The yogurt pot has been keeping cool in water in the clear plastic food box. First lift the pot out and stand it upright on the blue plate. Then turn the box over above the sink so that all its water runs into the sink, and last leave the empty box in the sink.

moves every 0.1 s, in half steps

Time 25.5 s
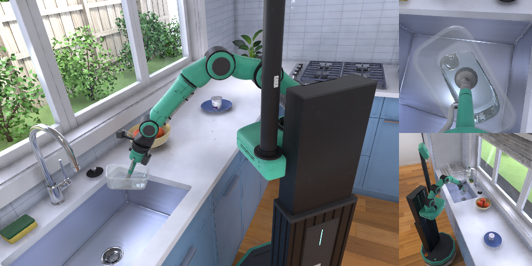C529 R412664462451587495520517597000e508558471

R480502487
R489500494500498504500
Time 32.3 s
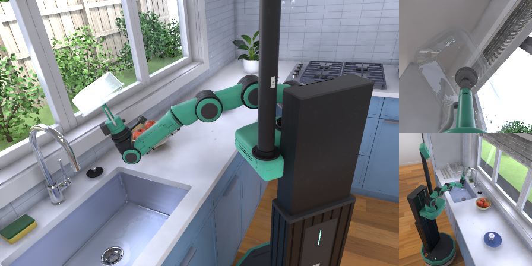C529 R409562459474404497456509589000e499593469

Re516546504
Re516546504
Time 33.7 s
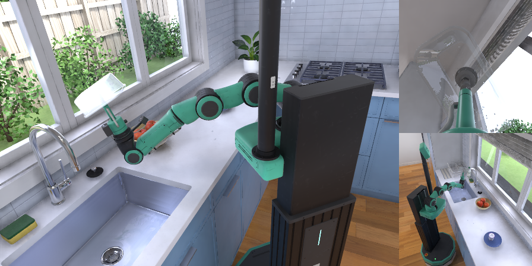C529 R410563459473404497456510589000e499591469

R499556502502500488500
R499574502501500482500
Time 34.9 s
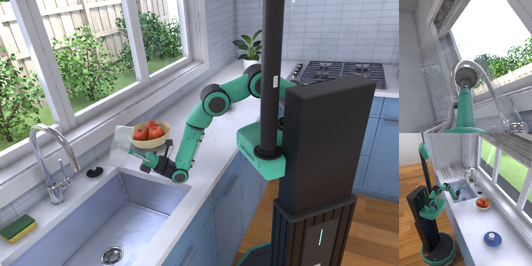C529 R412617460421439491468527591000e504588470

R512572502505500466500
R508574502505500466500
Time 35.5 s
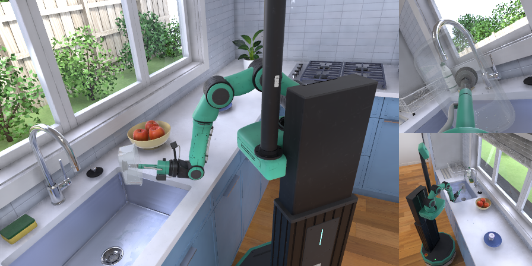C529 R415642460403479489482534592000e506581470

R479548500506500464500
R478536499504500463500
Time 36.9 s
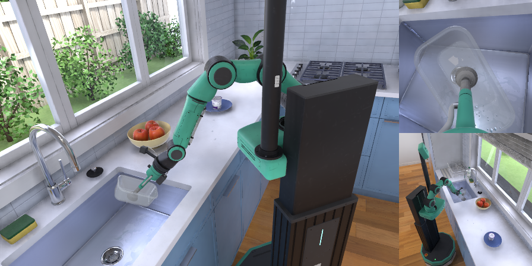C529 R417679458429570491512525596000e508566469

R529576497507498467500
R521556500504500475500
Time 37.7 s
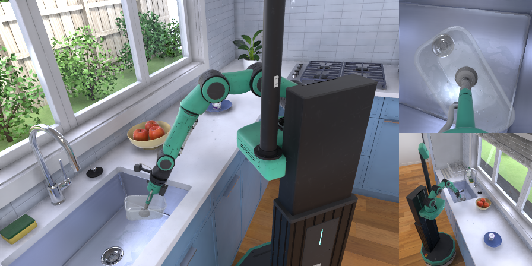C529 R425701457456590494517515597000e502577468

R512586500504500475500
R507590499503500479500
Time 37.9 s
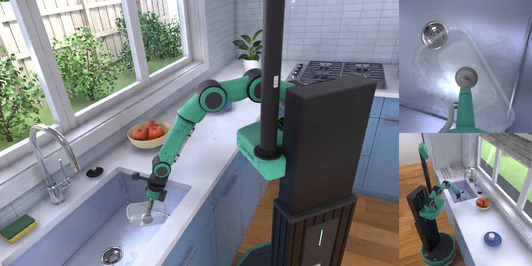C529 R426710456466594495518511598000e500586467

R504580502501500485500e480576496
R501566503501500489500
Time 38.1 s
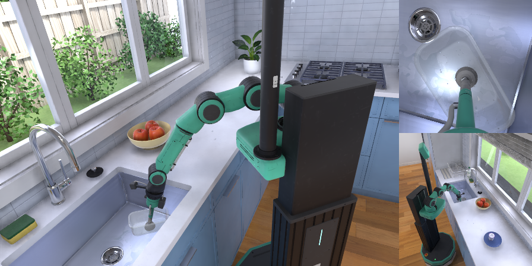C529 R427720456473596496519509598000e498595467

R499546502501500494500
R497530501501500498500
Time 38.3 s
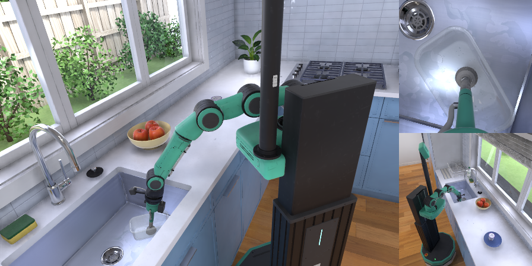C529 R427724456476597497519508598000e498602467

R496514500
hold
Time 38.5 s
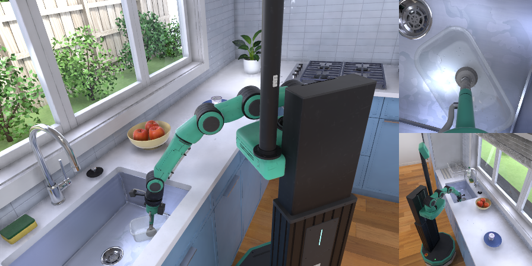C529 R427727456477597497519508598000e498604467

hold
R499500502
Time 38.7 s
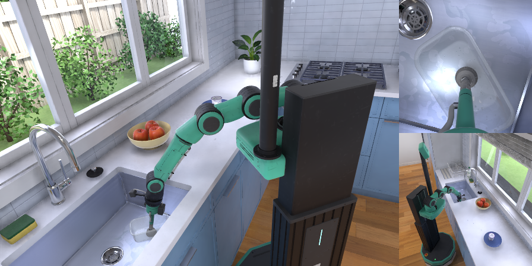C529 R427727456477597497519508598000e498604467

hold
R497506501
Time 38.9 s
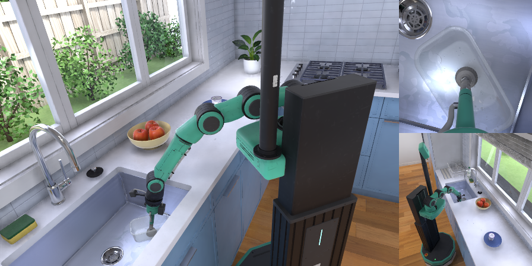C529 R427727456477597497519508598000e498604467

R497510501
R497512501
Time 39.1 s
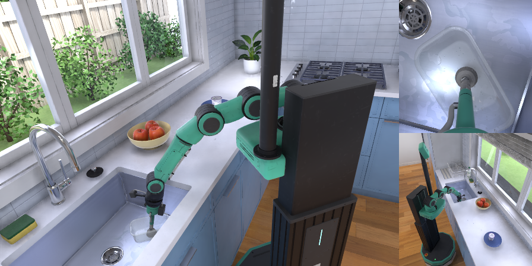C529 R427728456477597497519508598000e498605467

R497512501
R499512502
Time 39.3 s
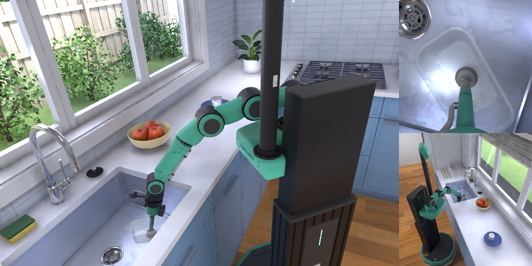C529 R427729456477597497519508598000e498607467

R497512501
R497512501
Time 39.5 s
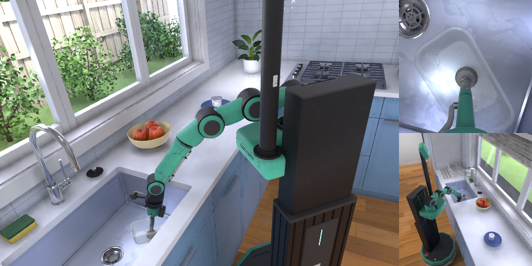C529 R427730456477597497519508598000e498608467

R499514502
R497512501
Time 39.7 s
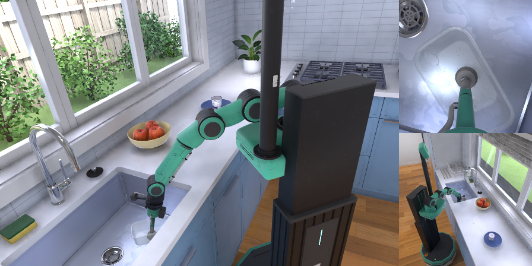C529 R427732456477597497519508598000e499609467

R497512501
R499500502
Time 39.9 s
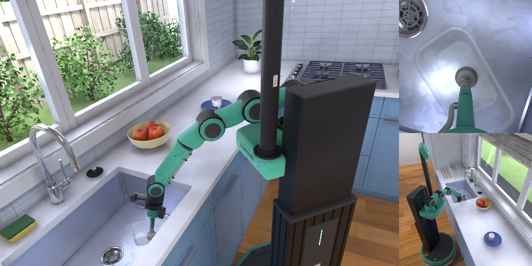C529 R427732456477597497519508598000e499611467

hold
hold
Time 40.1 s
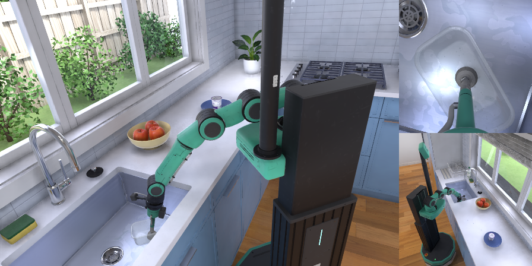C529 R427732456476597497519508598000e499609467

hold
hold
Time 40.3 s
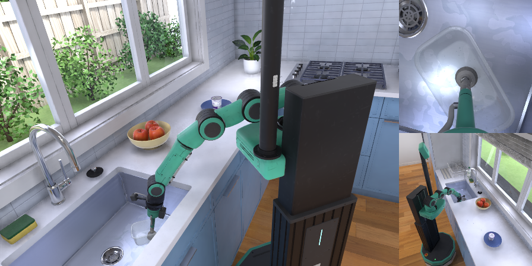C529 R427732456477597497519508598000e499610467

hold
R497502501501500498530
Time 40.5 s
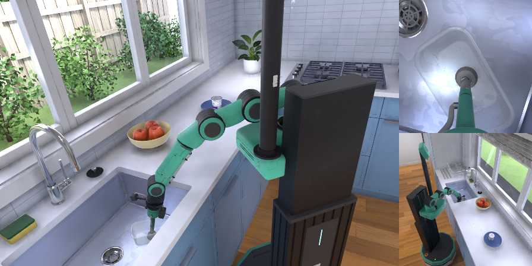C529 R427732456477597497519508598000e499610467

hold
hold
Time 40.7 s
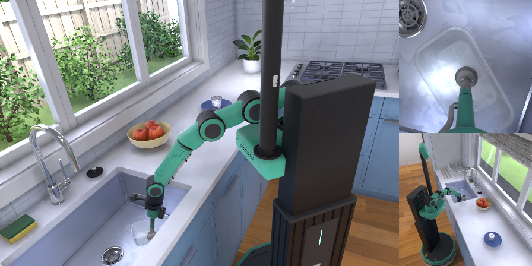C529 R427732456478598498519507598000e499611467

R497500501499500502500
R504496502
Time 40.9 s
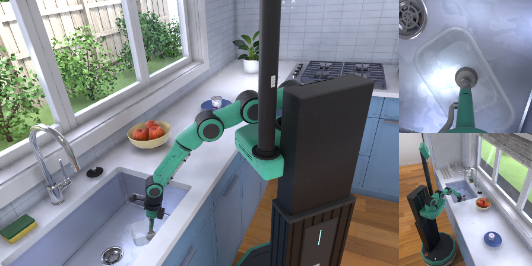C529 R426732456478597497519507598040e499610466

R507484504
R507472504
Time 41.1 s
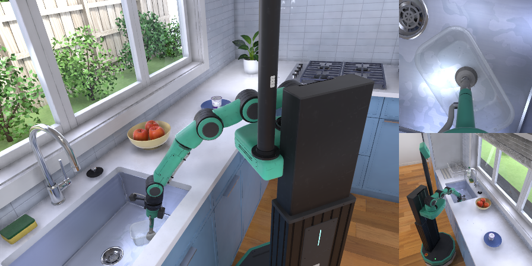C529 R426732456478597497519507598040e498608467

R504452502
R504432500
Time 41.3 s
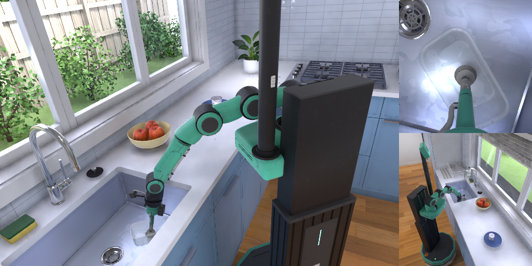C529 R427727457477597497519507598040e498602467

R504412500499500502500
R508400502498500504500
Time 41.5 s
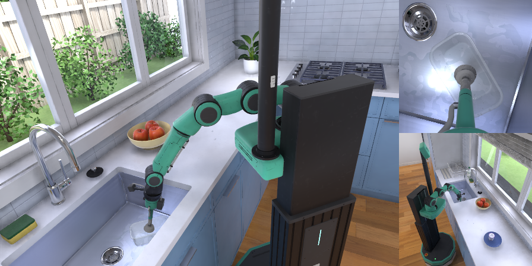C529 R427717456476597497519508598040e498592467

R510392503499500506500
R512392502499500511500
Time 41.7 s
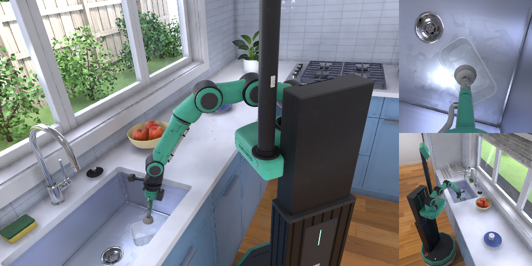C529 R428705457473596496519509598040e500580467

R512392502497500514500
R512394502496500516500
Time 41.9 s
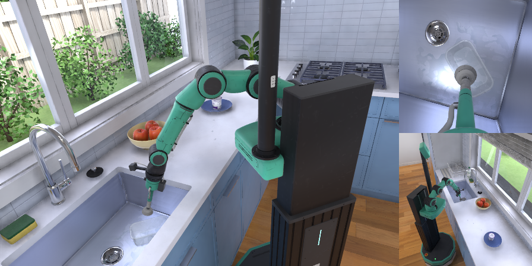C529 R429694457467594495518511598040e504568468

R512396502497500519500
R512402502498498517500
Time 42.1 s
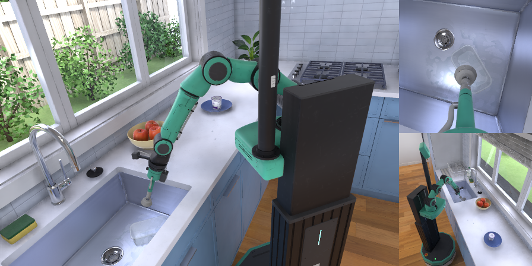C529 R430682457460592494517514598040e509558468

R512416502497498514500
R510434503498500512500
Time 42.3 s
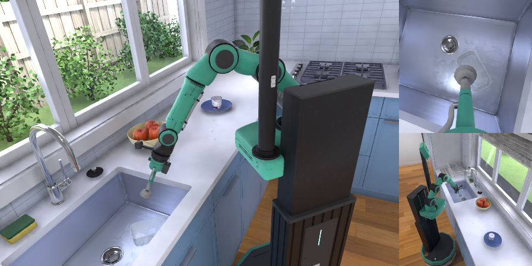C529 R432672457455589493516516598040e514550469

R505456503498500508500
R502474501498500504500
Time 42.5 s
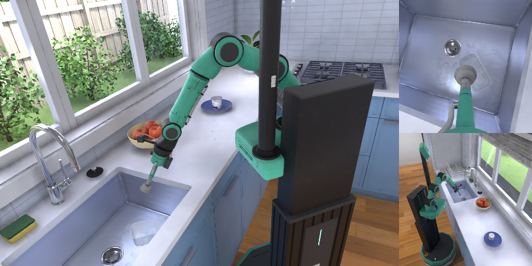C529 R432668457452587493515517597040e517546470

R501488503
hold
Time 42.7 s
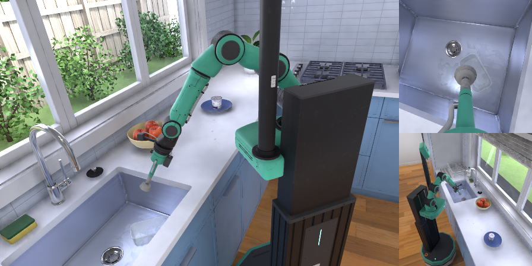C529 R432666457451587492515517597040e518546470

hold
hold
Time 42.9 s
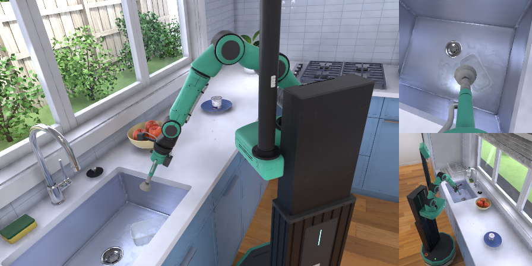C529 R432666457451587492515517597040e518546470

hold
hold
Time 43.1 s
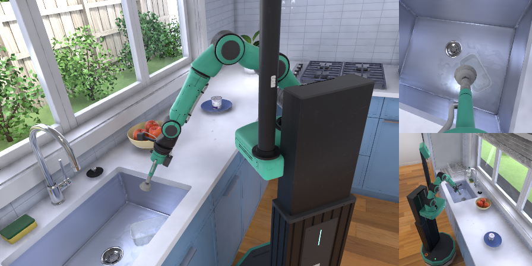C529 R432666457451587492515517597040e518546470

R499500502
hold
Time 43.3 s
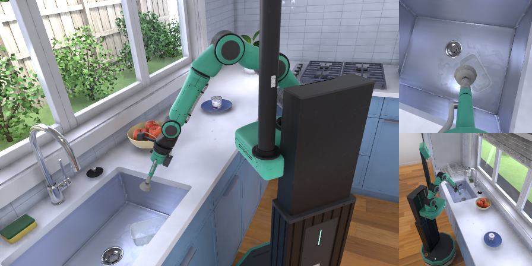C529 R432666457451587492515517597040e517546470

hold
hold
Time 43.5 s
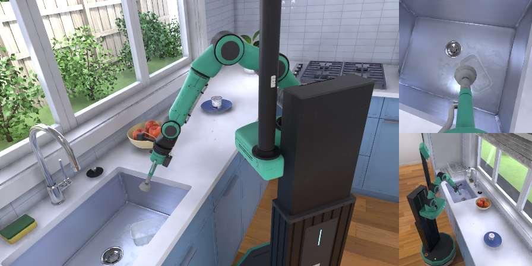C529 R432666457452587492515517597040e517546470

hold
hold
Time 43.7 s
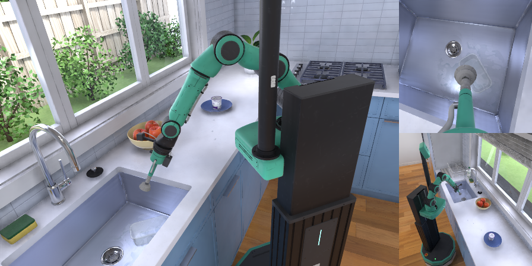C529 R432666457452587492515517597040e517546470

hold
hold
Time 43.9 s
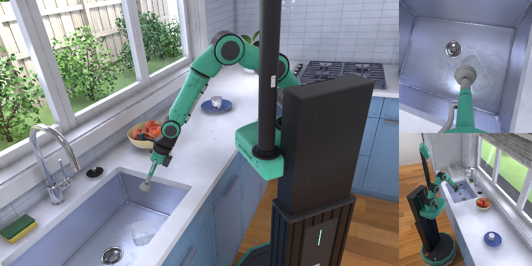C529 R432666457452587492515517597040e517546470

hold
hold
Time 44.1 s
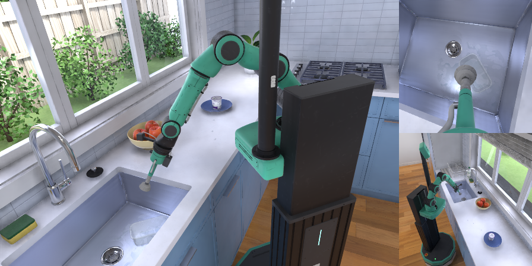C529 R432666457452587492515517597040e517546470

hold
hold
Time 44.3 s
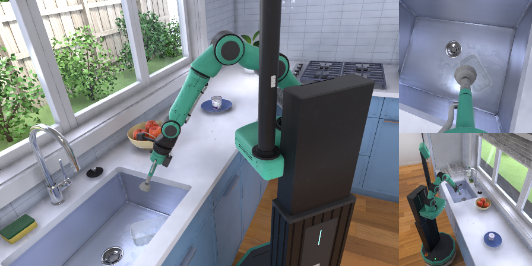C529 R432666457452587492515517597040e517546470

hold
hold
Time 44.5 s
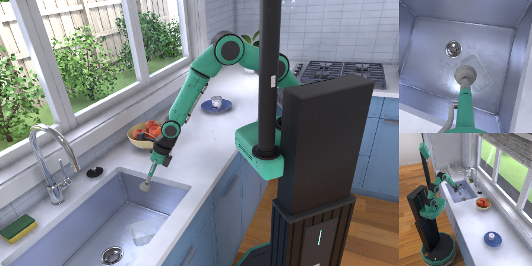C529 R432666457452587492515517597040e517546470

hold
hold
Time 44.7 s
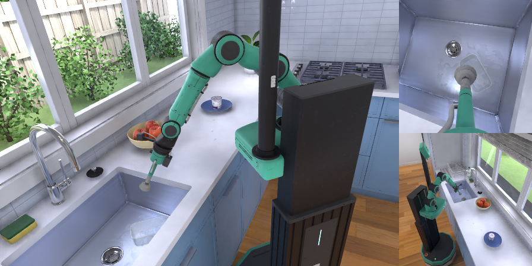C529 R432666457452587492515517597040e517546470

done
